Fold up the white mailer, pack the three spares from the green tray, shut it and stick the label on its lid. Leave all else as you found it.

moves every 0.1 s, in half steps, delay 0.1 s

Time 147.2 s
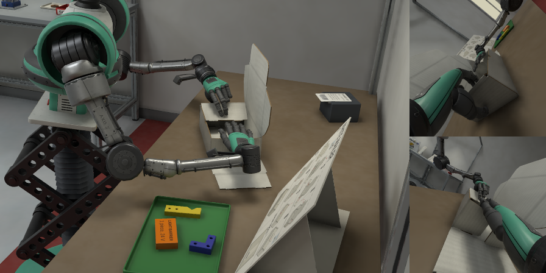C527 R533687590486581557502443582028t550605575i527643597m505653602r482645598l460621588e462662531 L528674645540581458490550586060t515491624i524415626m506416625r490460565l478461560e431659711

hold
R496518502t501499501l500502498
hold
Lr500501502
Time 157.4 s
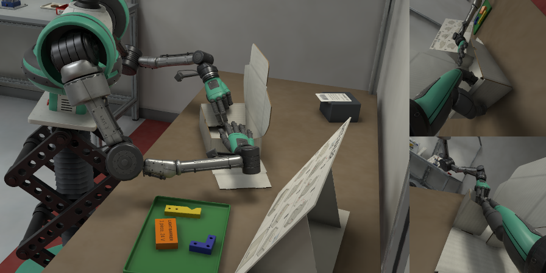C527 R533688590485580558503442582027t549606574i527643597m505653602r482645598l460622586e462662531 L528679644537592490489515598046t514486624i524423625m506427625r488458551l477458551e441654714

Lm501500500r501499505
Lt500499500m500501500
Rl500500501 Lr501498505
Li500501500r501498506
Rl500500501
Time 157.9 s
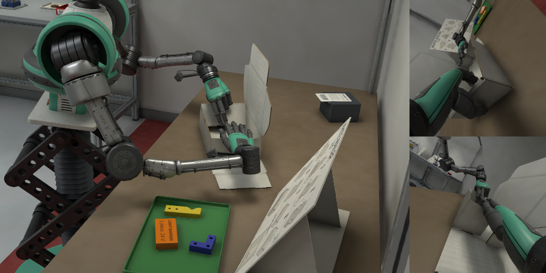C527 R533688590485580558503442582027t549606574i527643597m505653602r482645598l460623585e462662531 L528678644537592490489515598047t515486625i524423625m506426625r489457552l477458551e441654714

Rl500499501
L505506502498500501500t500496500i500502501m500501501r501501515l502503508
L503512505497500504500t500491500i500500501m500507501r501502514
L503520510493498504500t500487500m500509501r500503511
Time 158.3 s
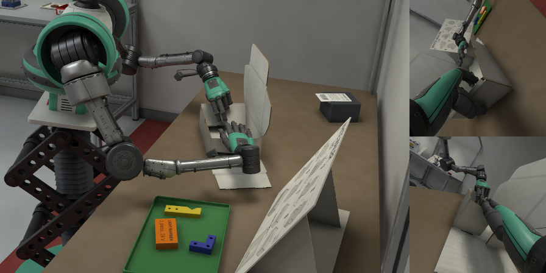C527 R533688590485580558502442582028t549606574i527643597m505653602r482645598l461623586e462662531 L528678644537592490490515598045t515485625i524423626m506427625r490458560l478460556e441654714

Rl499500499 L501518515491498504500t501495499i500502499m500501499
L503510516491498504500t502488498i500506499m500501498r500501500l500499498
L505506520491498504500t503481495i499509498m500505496r500500498l501500497
Rl499500498 L507500523491498504500t502481496i499508499r500500498
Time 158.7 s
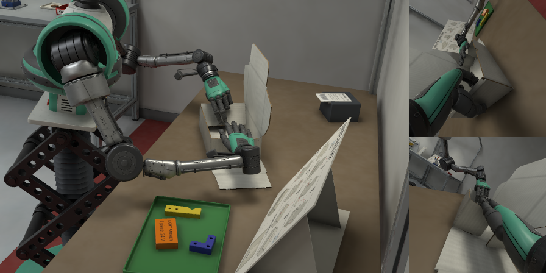C527 R533687590485580558502442581028t549606574i527643597m505653602r482645598l460622586e462662531 L528678645536592487489518598039t514482625i524426625m506430625r490457565l479461558e440654715

Rl499500498 L508496521490498503500t502478495i499509498m500509498r500500497l501500497
Rl499500498 L507490519490498503500i500507499r500500497
Rl499501497 Lt501479495i500506499l500500498
Rl499502496 Lt501480495i500506499m499507498r500500497l500500498
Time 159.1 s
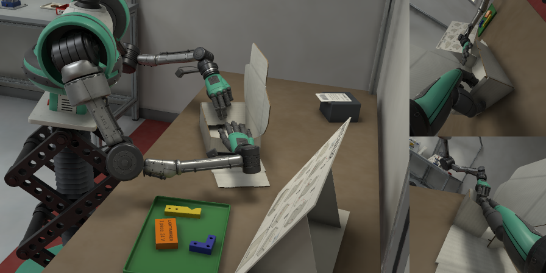C527 R533688590485581557502442582028t550605574i527643597m505653602r482645598l460622586e462662531 L528676648535592484488521597026t515475624i523433624m506435624r489454563l479461555e439653716

Rl499502495 L505504502t500485496i499507499m499508498r500500498l500500498
Rl499503494 Li499507499m500509498r500500498l500499498
Rl499502495 Lt500486497i499506499m500508498l500499498
Rl499503494 L504504498t498497500i499504500m499505500
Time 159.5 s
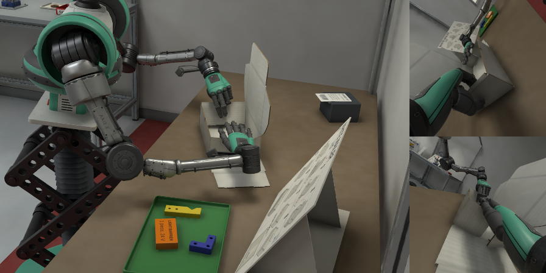C527 R533688590485581557502442582028t550605574i527643597m505653602r482645598l460625583e462662531 L528675649535592483488523597018t515470623i523437624m506438624r489454560l479460553e439653716

Rl499502494 Lt498494501i499508497m498508496r500501499
Rt501499502 Lt499489499
Rl499502495 Lt499487498
Rl499500497 Lt499486497i499505499m500505498
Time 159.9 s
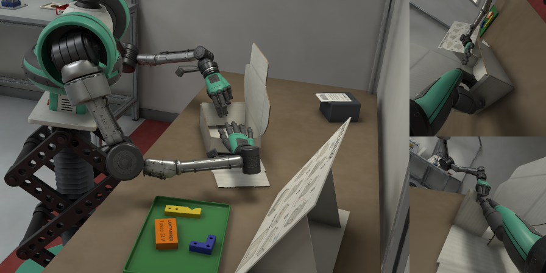C527 R533688590484580557503442582027t551606573i527643597m505653602r482645598l459627578e462662531 L528675649535592483488523597017t514472625i522440623m504440623r489455559l479460552e439653716

Rt499498503l499500500 Li499504499
Rt499498504l500499502
Rl500499503 Lm500506497
R498526501t499498504l501498503
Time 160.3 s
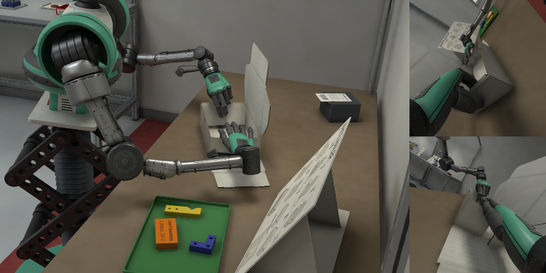C527 R533688590484580557503442582027t551606573i527643597m505653602r482645598l459627577e462662531 L528675649535592483488523597017t514471625i522440624m504440623r489455559l479460552e439653716

Rt499498505l501498503
Rt499497505l501498503
Rt500497505l500498504
Rt500497505l500498504
hold
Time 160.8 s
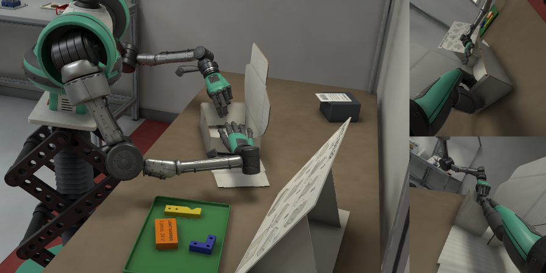C527 R532688590484580558503442582027t550606573i527643597m505653602r482645598l460625580e462662531 L528675649535592483488523597017t514471625i522440624m504440623r489455559l479460552e439653716

R500528500t501496505l500498503 Lt500491498i500503499m500504498
Rt501496505 Lt500498500i500501500m500501500
Rt502496505l500498503 Lt500501500i500499500m500499500
R498528501l500498503 Lt500501500i500498500m500499500
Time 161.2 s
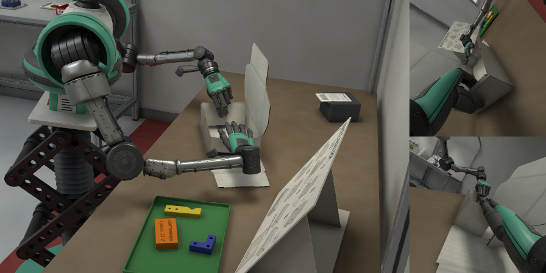C527 R533688590484580557503442582028t551605575i527643597m505653602r482645598l460624583e462662531 L528675649535592483488523597017t514472625i522439624m504440623r489455559l479460552e439653716

Rt501497504l500498503 Lt500502500i500498500m500498500
R498526501l500497503 Lt500502500i500498500m500498500
Rl500498503 Lt500507499i500492500m500492500r500501501l500501502
Rt500498503 Lt501512499i501483501m501484501r500503504
